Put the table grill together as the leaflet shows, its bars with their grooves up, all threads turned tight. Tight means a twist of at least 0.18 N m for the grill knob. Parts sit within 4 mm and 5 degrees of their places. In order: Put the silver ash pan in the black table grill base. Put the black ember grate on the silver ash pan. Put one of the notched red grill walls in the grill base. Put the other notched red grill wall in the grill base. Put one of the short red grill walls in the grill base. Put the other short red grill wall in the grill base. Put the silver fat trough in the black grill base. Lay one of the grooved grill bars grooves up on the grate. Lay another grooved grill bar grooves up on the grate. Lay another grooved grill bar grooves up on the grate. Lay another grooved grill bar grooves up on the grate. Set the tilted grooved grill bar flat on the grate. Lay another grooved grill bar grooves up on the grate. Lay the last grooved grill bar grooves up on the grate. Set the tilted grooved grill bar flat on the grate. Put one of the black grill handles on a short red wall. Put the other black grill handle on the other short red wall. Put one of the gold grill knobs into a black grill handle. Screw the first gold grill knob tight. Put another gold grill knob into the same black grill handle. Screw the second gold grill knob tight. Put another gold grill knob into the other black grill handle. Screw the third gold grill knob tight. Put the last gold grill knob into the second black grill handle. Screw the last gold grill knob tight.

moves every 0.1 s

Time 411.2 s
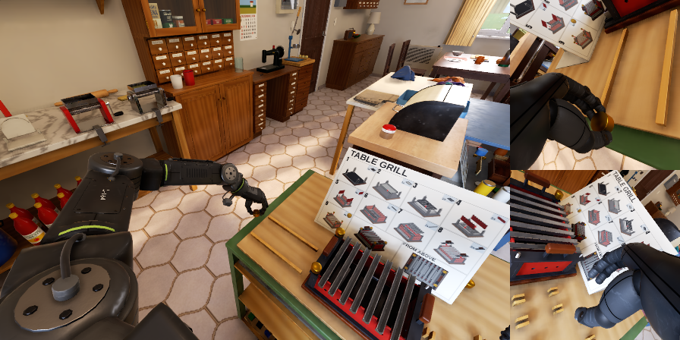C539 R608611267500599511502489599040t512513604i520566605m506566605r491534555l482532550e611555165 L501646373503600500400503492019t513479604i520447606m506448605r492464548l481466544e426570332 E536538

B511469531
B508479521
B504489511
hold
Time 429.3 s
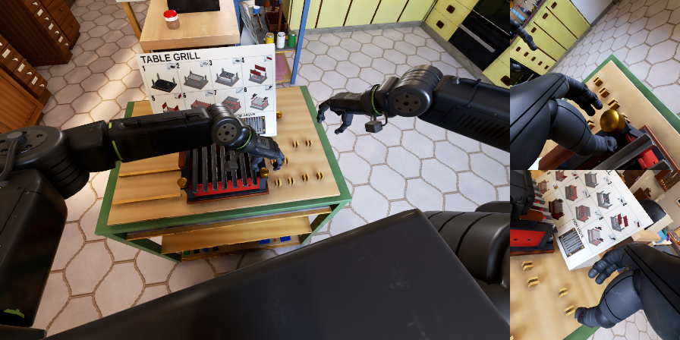C560 R550603346492599507432489572040t512513604i520566605m506566605r491534555l482532550e622553274 L507623326503600500401503486037t513486605i520437605m505437605r492466555l482468550e420565289 E482559

L474500493
L487499478
L499499470
L506500468e495496498
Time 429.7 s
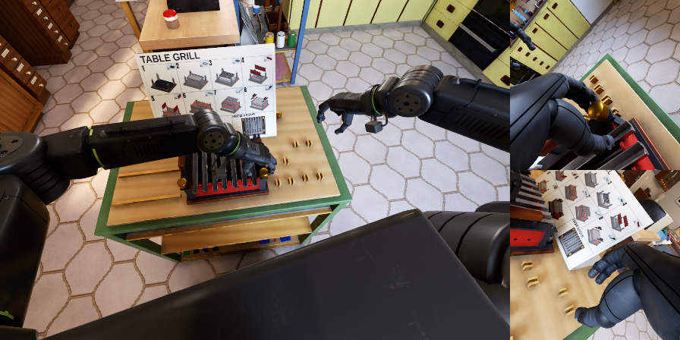C560 R550603346492599507432489572040t512513604i520566605m506566605r491534555l482532550e623553274 L503623319503600501401503485041t512485605i520431606m504431606r492466555l482468550e413565285 E482559

L516500479i501509500e509497505
L526499496i500504500m501507499e522499511
L521499519i500501500e527503512
L508499534i500499500m500501500e520504508
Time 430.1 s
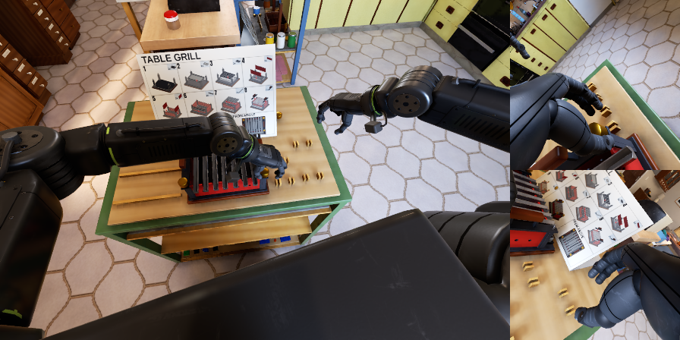C560 R550603346492599507432489572040t512513604i520566605m506566605r491534555l482532550e623554275 L510623320502600501401502486037t515487605i520438605m505437605r492466555l482468550e419565289 E482559

L485500529e500504499
L471499514e483501492
L474500493
L487499478
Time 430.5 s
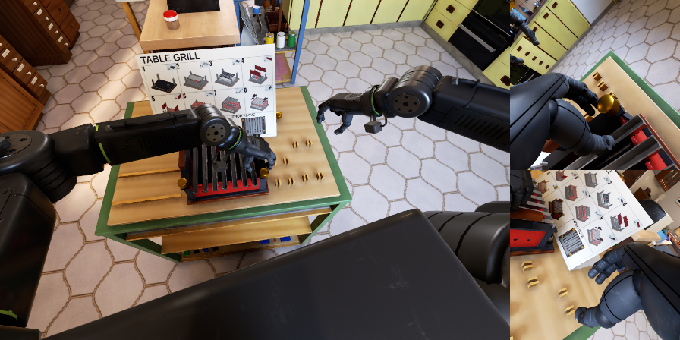C560 R550603346492599507432490572040t512513604i520566605m506566605r491534555l482532550e623553274 L502623324503600501401503486037t512485605i519434606m505437605r492466555l482468550e415565287 E482559

L499499470
L505500468
L516499479i501509500
L526499495
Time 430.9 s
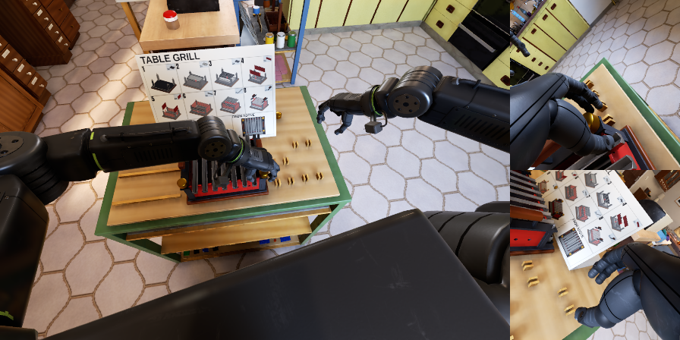C560 R550603346492599507432489572040t512513604i520566605m506566605r491534555l482532550e623554274 L506623316503600501401503485036t512485605i520437606m505435606r492466555l482468550e413565286 E482559

L522499518i500501500m501505499
L508500534i500499500m500501500e521502509
L485500529
L470499515m500499500
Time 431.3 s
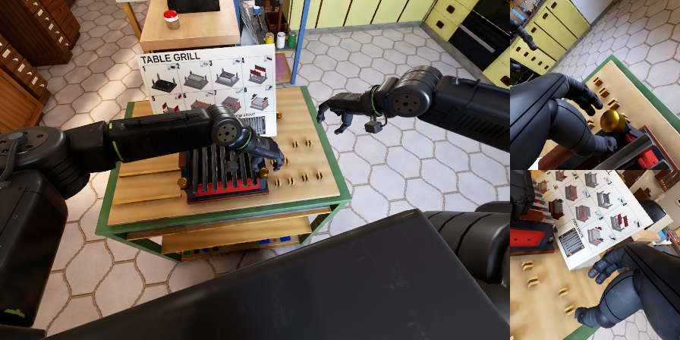C560 R550603346492599507432489572040t512513604i520566605m506566605r491534555l482532550e622553274 L507623326503600500401503486037t513486605i520437606m505437605r492466555l482468550e420565289 E482559

L474500493
L487499478
L499499469
L505499468i501506499e494495498
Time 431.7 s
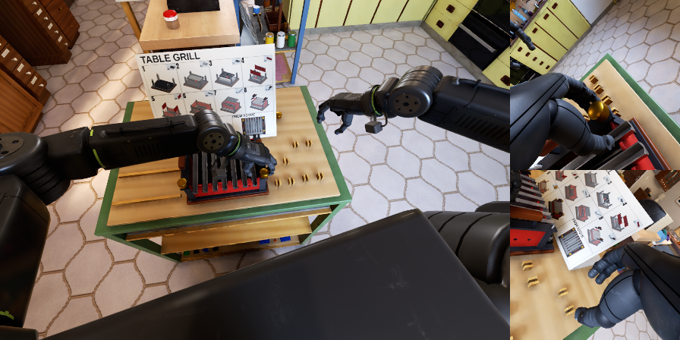C560 R550603346492599507432489572040t512513604i520566605m506566605r491534555l482532550e623553274 L503623319503600501401503485041t512485605i520432606m504431606r492466555l482468550e413565285 E482559

L516499479i500509499e508497505
L526499496i500503500m501507499e524500512
L522500519m500505499e529503513
L508500534i500499500m500501500
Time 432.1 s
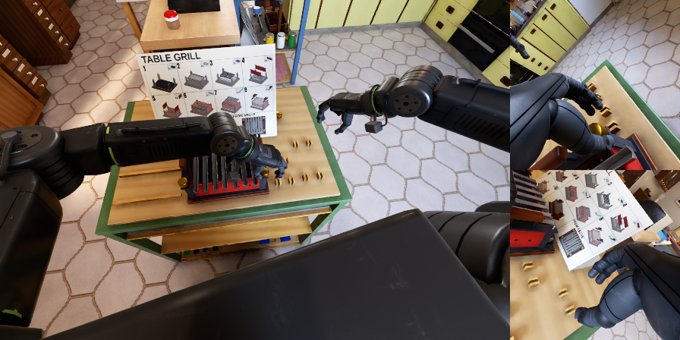C560 R550603346492599507432489572040t512513604i520566605m506566605r491534555l482532550e623554275 L510623320502600500401502486037t515487605i520437606m505437605r492466555l482468550e419565289 E482559

L485500529
L470499514
L474500493
L487499478
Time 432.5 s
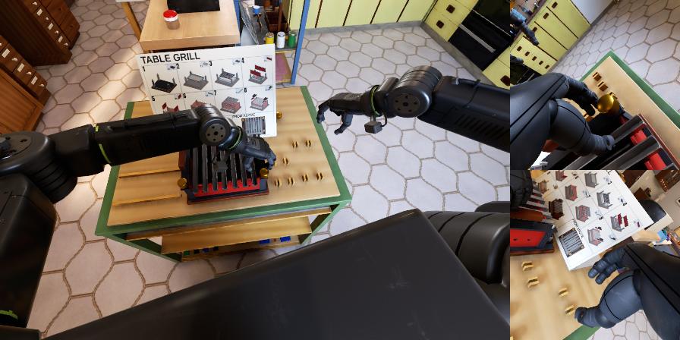C560 R550603346492599507432490572040t512513604i520566605m506566605r491534555l482532550e623553274 L502623324503600501401503485037t512485605i519434605m505437605r492466555l482468550e415566287 E482559

L499499470
L506499467i501505500e495494499
L517499477i501510500
L528499489i501509500m503503500
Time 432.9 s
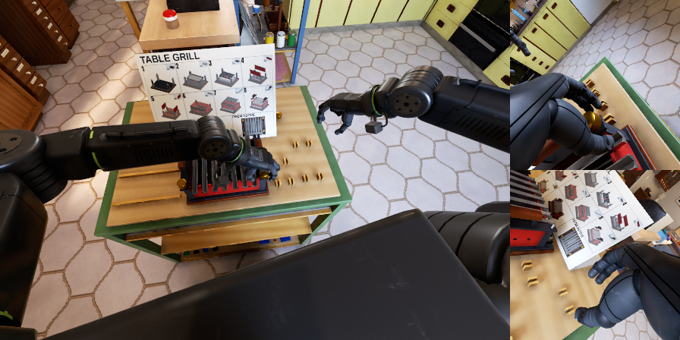C560 R550603346492599507432489572040t512513604i520566605m506566605r491534555l482532550e623554274 L506623316503600501401503485037t512485605i519437606m505435606r492466555l482468550e413564286 E482559

L522499516i501502500m502505499
L507500534i501499500m500501500
L484500531i500498500
L470499515
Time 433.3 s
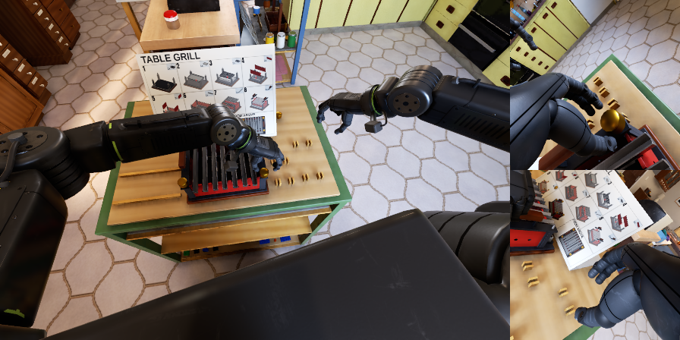C560 R550603346492599507432490572040t512513604i520566605m506566605r491534555l482532550e622553274 L507623326503600500401503486037t513486605i520437606m505437606r492466555l482468550e420566289 E482559

L474500493
L488499477e483494493
L499499469
L506500467i501506500
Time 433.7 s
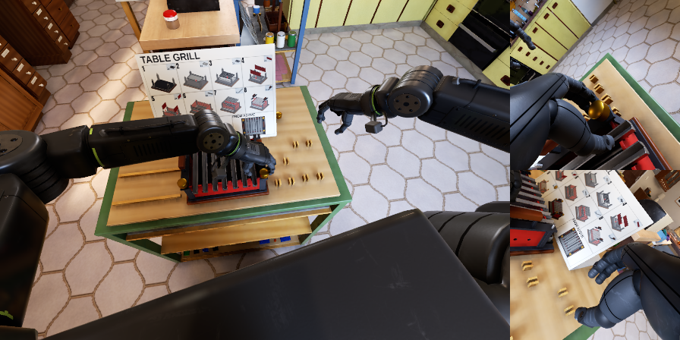C560 R550603346492599507432490572040t512513604i520566605m506566605r491534555l482532550e623553273 L502623320503600502401503485040t512485605i520429606m502435606r492466555l482468550e413564285 E482559

L517499478i501510499
L528500490i500509499m505503499
L522499516i501502500m502505499
L507500533i500499500m501501499
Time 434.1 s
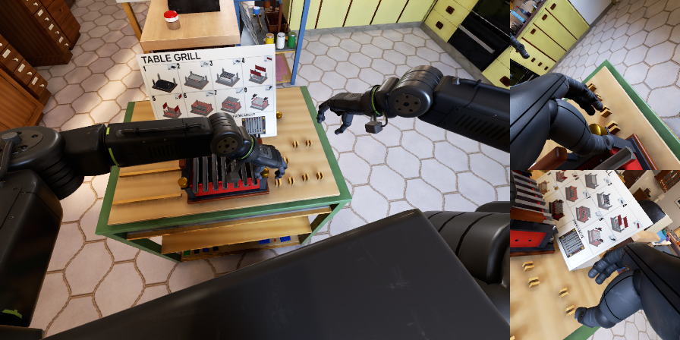C560 R550603346492599508432489572040t512513604i520566605m506566605r491534555l482532550e623554275 L510623321502600501401502486037t514487605i520438605m506437605r492466555l482468550e418565289 E482559

L485500530i500498500
L470499517
L473499504
L484498498
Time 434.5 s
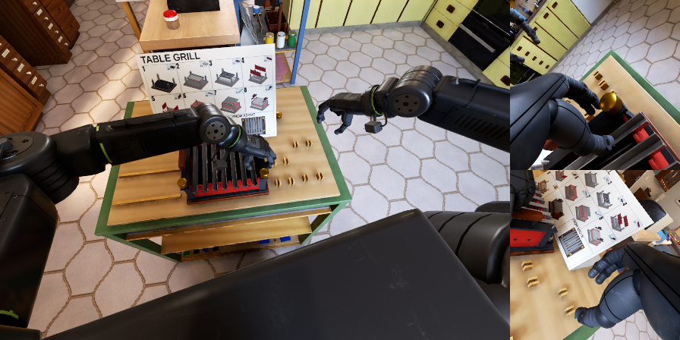C560 R550603346492599507432490572040t512513604i520566605m506566605r491534555l482532550e623553274 L502623326503600501401503486036t512485605i520437605m506437605r492466555l482468550e416566287 E482559

hold
hold
hold
L501500488e498496500
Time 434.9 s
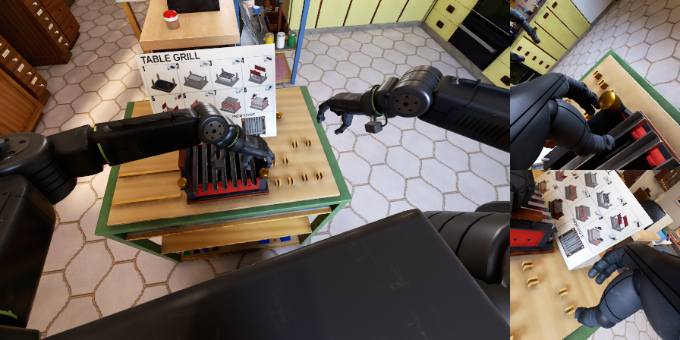C560 R550603346492599507432489572040t512513604i520566605m506566605r491534555l482532550e623553274 L502623326503600501401503486036t512485605i520436605m506437605r492466555l482468550e415566286 E482559

L502499477e495494499
L503499469
L507499465i502502500
L519499473i504506500
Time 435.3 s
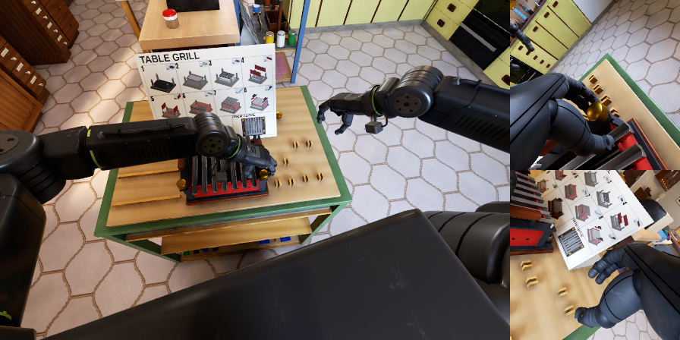C560 R550603345492599507432490572040t512513604i520566605m506566605r491534555l482532550e623553272 L503623317503600501401503484040t512485605i519432605m503432606r492466555l482468550e412564284 E482559

L528499489i502509500m501502500
L522499516i501503500m501504500
L507500535i501500500m500501500
L484500531i500499500
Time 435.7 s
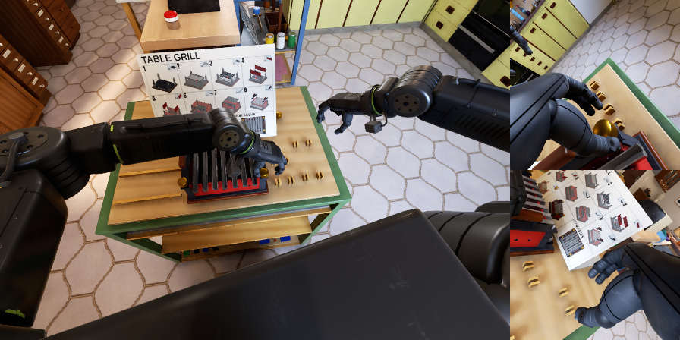C560 R550603346492599507432489572040t512513604i520566605m506566605r491534555l482532550e623553275 L509623324502600501401502486040t516490605i520437605m505437605r492466555l482468550e420566290 E482559

L470499516e482499492
L474499493e478496491
L487499477e483495493
L499499469
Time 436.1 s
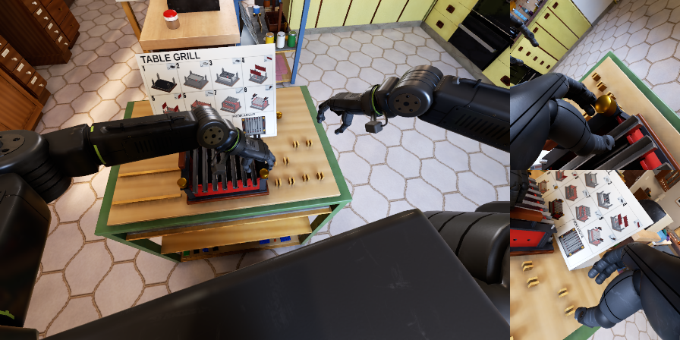C560 R550603346492599507432490572040t512513604i520566605m506566605r491534555l482532550e623553274 L502623322503600501401503485039t512485605i518430606m505437605r492466555l482468550e414564286 E482559

L506500467i501504500
L517499479i501509499
L528499490i501509499
L522498515i501502500
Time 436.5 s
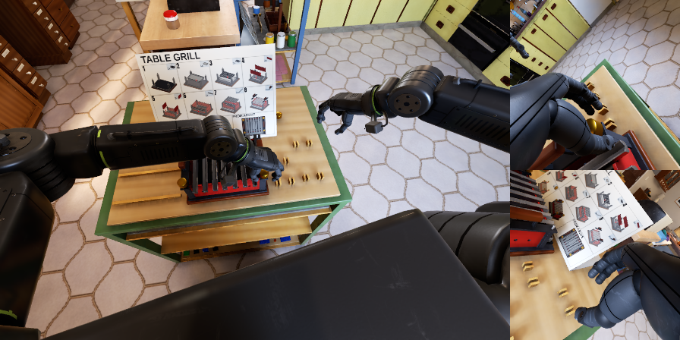C560 R550603346492599508432489572040t512513604i520566605m506566605r491534555l482532550e623554274 L509623317503600501401503485035t512485605i520438605m505436605r492466555l482468550e416564288 E482559

L508500533i501499500
L485500531
L471500516i500499500e484499493
L474499493
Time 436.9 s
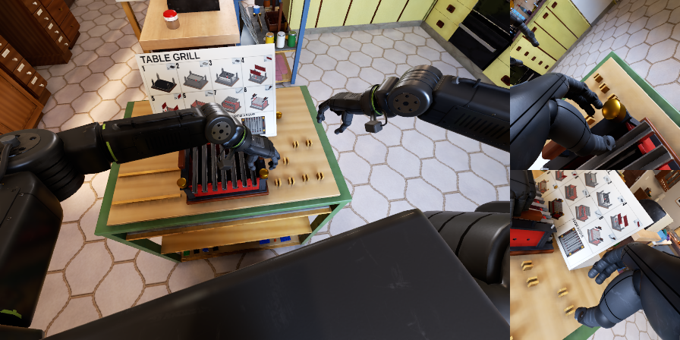C560 R550603346492599507432490572040t512513604i520566605m506566605r491534555l482532550e622553274 L504623326503600501401503486036t512485605i520437605m505437605r492466555l482468550e418566288 E482559

L487499477
L499499469
L506500467i501504500
L517499479i501509500
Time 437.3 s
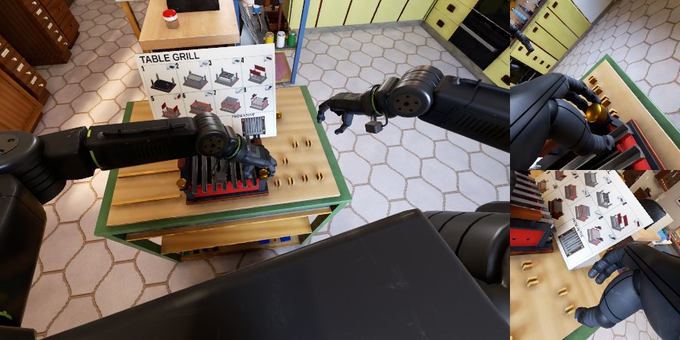C560 R550603345492599507432490572040t512513604i520566605m506566605r491534555l482532550e623553273 L503623317503600501401503485039t512485605i520434606m503432606r492466555l482468550e412564285 E482559

L528499491i500508500
L522499516i500502500
L509500533i500499500
L492500531e506501502
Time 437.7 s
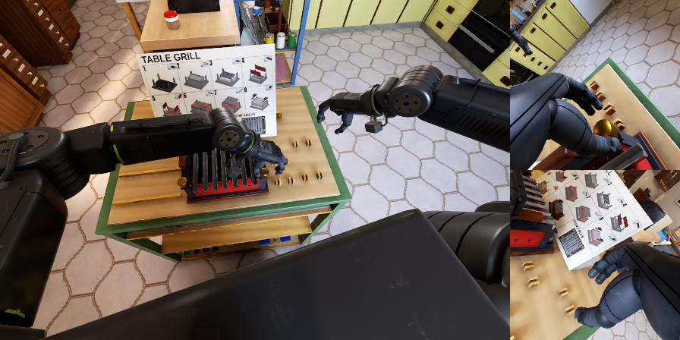C560 R550603346492599507432489572040t512513604i520566605m506566605r491534555l482532550e623554275 L510623324502600501401502486041t516491605i520437606m505437605r492466555l482468550e420566290 E482559

L484500518
L487502496500500501500
L494504481500498503500
L500503481500487503500
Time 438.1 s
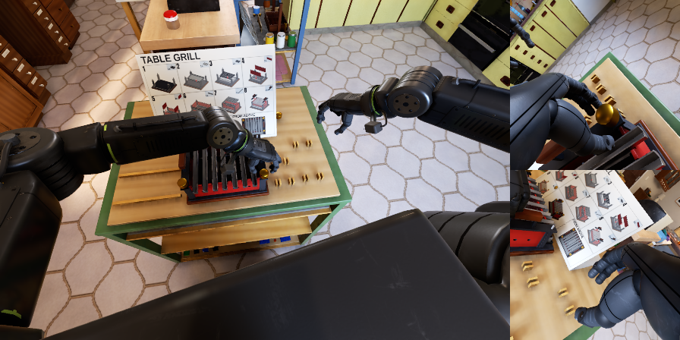C560 R550603346492599507432489572040t512513604i520566605m506566605r491534555l482532550e623553274 L506625323501600500401501484036t512485605i520437606m505437605r492466555l482468550e418565288 E482559

L500502489500475502500
L500500497500466501500
L500499498500463500500
L500499498500462499500
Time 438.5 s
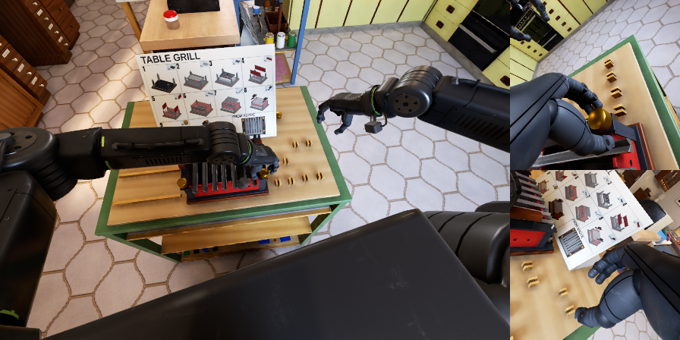C560 R550603346492599507432489572040t512513604i520566605m506566605r491534555l482532550e623553274 L506625321499600500415499447036t512485605i520436606m505437605r492466555l482468550e417564288 E482559

L500499499501463499500
L499499501501474499500
L499499501
L499499501500496500500r500499501
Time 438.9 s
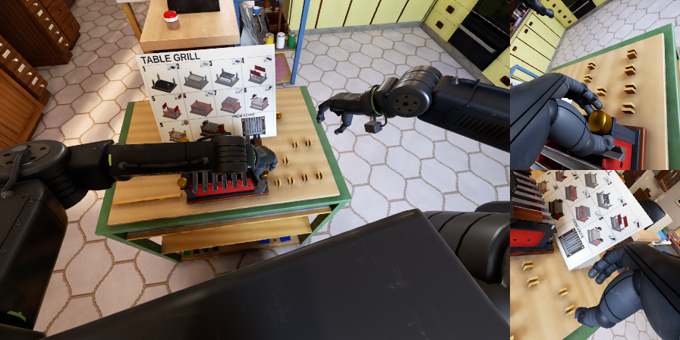C560 R550603346492599507432489572040t512513604i520566605m506566605r491534555l482532550e622553275 L506625322500600501433500425036t512485605i520436606m505437605r492467555l482468550e417570287 E482559

L499500500
hold
Lt500497500i500503500m500502500
Lt500494500i500506500m500505500
L498500499499501500500
